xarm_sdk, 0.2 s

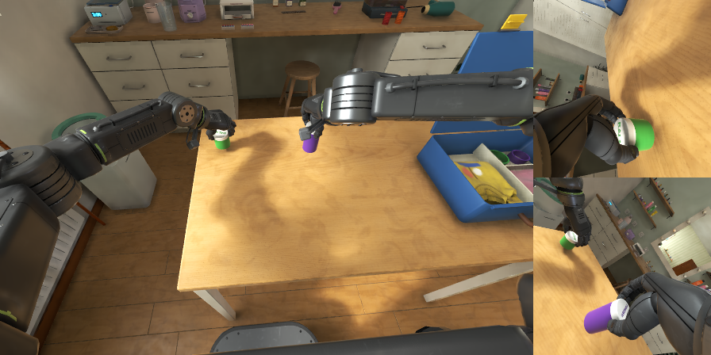R 545 -149 195, 22 -15 -96, 95 27 18, 31, tips 13 18 104, 18 61 105, 4 63 105, -11 57 102, -23 59 91. L 685 99 66, 40 14 -91, -34 94 0, 43, tips 13 -13 104, 18 -69 105, 3 -69 105, -11 -64 102, -23 -65 92. Base. Camera 130 -6 542, 62 -5 -79, -8 -100 0
right.set_servo_cartesian([544.5, -149.0, 194.7, 169.7, 11.8, 103.9])
right.set_gripper_position(329)
right.move_thumb(13.0, 18.5, 104.5)
right.move_index(17.7, 61.3, 105.0)
right.move_middle(3.7, 63.3, 105.3)
right.move_ring(-10.7, 56.8, 102.1)
right.move_little(-22.7, 58.7, 91.3)
left.set_servo_cartesian([685.0, 98.6, 66.2, -179.8, 24.9, -160.2])
left.set_gripper_position(452)
left.move_thumb(12.9, -13.5, 104.5)
left.move_index(18.0, -68.8, 105.2)
left.move_middle(3.1, -69.1, 104.8)
left.move_ring(-11.0, -63.6, 101.8)
left.move_little(-23.2, -65.3, 91.6)
base.move(0.0, 0.0, 0.0)

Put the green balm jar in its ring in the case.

right.set_servo_cartesian([544.4, -149.1, 195.0, 169.7, 11.8, 103.9])
right.set_gripper_position(173)
right.move_thumb(14.0, 38.0, 99.2)
right.move_index(17.0, 49.4, 102.1)
right.move_middle(3.8, 56.1, 103.3)
right.move_ring(-10.6, 57.2, 102.0)
right.move_little(-22.7, 58.6, 91.3)
left.set_servo_cartesian([677.6, 98.5, 89.8, -179.8, 24.8, -161.7])
left.set_gripper_position(297)
left.move_thumb(13.7, -33.6, 100.3)
left.move_index(17.6, -56.9, 103.6)
left.move_middle(3.2, -61.3, 103.3)
left.move_ring(-10.8, -61.9, 101.5)
left.move_little(-23.1, -65.1, 91.6)
base.move(0.0, -0.1, 0.0)
